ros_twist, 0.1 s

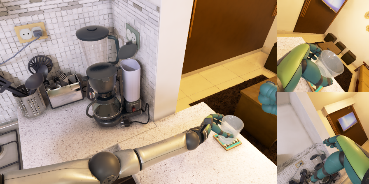R 417 -119 612, -21 96 -18, 87 27 40, 96, tips 15 -12 123, 21 106 124, 4 106 125, -13 107 122, -28 104 102. L 911 98 91, 77 -54 -33, -58 -81 -2, 78, tips 14 -1 124, 21 -95 125, 4 -93 125, -13 -88 122, -27 -88 109. Camera 271 -150 767, 45 62 -64, 81 -59 0

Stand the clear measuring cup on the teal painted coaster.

right_twist: {linear: {x: 0.000, y: 0.000, z: 0.000}, angular: {x: 0.00, y: 0.00, z: 0.00}}
right_gripper: {position: 0.096}
right_thumb: {thumb_x: 0.000, thumb_y: 0.000, thumb_z: 0.000}
right_index: {index_x: 0.000, index_y: 0.000, index_z: 0.000}
right_middle: {middle_x: 0.000, middle_y: 0.000, middle_z: 0.000}
right_ring: {ring_x: 0.000, ring_y: 0.000, ring_z: 0.000}
right_little: {little_x: 0.000, little_y: 0.000, little_z: 0.000}
left_twist: {linear: {x: 0.001, y: 0.001, z: -0.005}, angular: {x: 0.00, y: 0.00, z: 0.00}}
left_gripper: {position: 0.088}
left_thumb: {thumb_x: 0.000, thumb_y: 0.000, thumb_z: 0.000}
left_index: {index_x: 0.000, index_y: 0.000, index_z: 0.000}
left_middle: {middle_x: 0.000, middle_y: 0.000, middle_z: 0.000}
left_ring: {ring_x: 0.000, ring_y: 0.000, ring_z: 0.000}
left_little: {little_x: -0.003, little_y: -0.014, little_z: -0.007}
